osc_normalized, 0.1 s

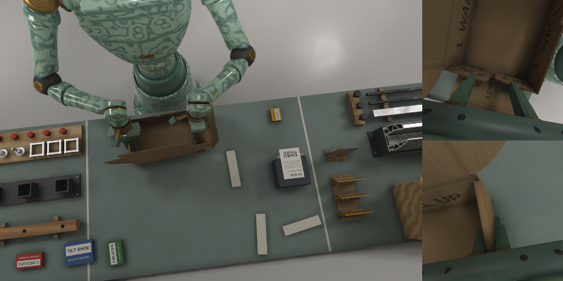R 477 -117 26, 47 1 -88, 2 -100 0, 10. L 446 136 84, 9 -16 -98, -100 -5 -8, 59. Base. Camera 777 156 1160, -24 4 -97, 16 99 0

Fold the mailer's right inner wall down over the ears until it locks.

[0.000, 0.000, -0.003, 0.003, 0.000, -0.003, 0.85, 0.000, 0.000, 0.000, 0.000, 0.000, 0.000, -0.10, 0.000, 0.000, 0.000]
